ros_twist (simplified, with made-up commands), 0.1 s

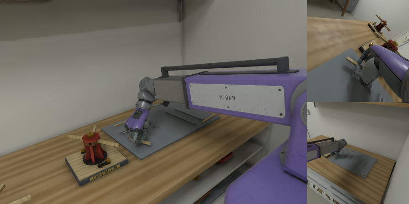R 624 51 24, 0 0 -100, -34 94 0, 0, tips 17 38 103, 19 57 103, 7 32 72, -8 29 65, -17 31 57. Base. Camera -27 439 498, 76 -54 -37, -60 -79 -7

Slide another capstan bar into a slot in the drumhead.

twist: {linear: {x: 0.004, y: 0.001, z: 0.006}, angular: {x: 0.00, y: 0.00, z: 0.00}}
gripper: {position: 0.000}
thumb: {thumb_x: 0.000, thumb_y: 0.000, thumb_z: 0.000}
index: {index_x: 0.000, index_y: 0.000, index_z: 0.000}
middle: {middle_x: 0.000, middle_y: 0.000, middle_z: 0.000}
ring: {ring_x: 0.000, ring_y: 0.000, ring_z: 0.000}
little: {little_x: 0.000, little_y: 0.000, little_z: 0.000}
cmd_vel: {linear: {x: 0.000, y: 0.000}, angular: {z: 0.00}}
